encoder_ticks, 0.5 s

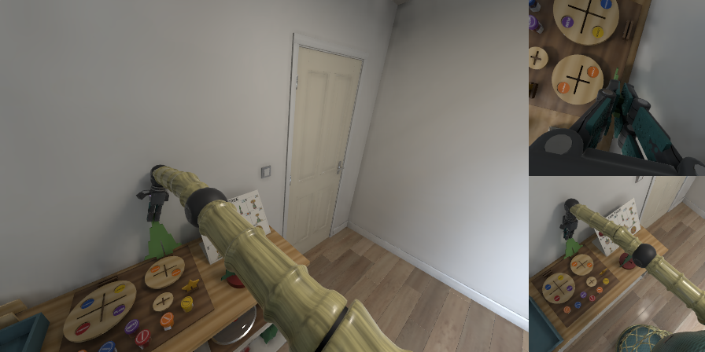R joints 100 -13 10 20 13 -78 94, 1027 102 286, -5 34 -94, 99 13 0, 5. Torso joints 805. Camera 132 -44 828, 81 -43 -40, -47 -88 0
3190,1902,2156,2274,2197,1157,3120,5,805

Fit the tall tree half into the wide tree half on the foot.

3202,1901,2157,2257,2198,1130,3129,0,804
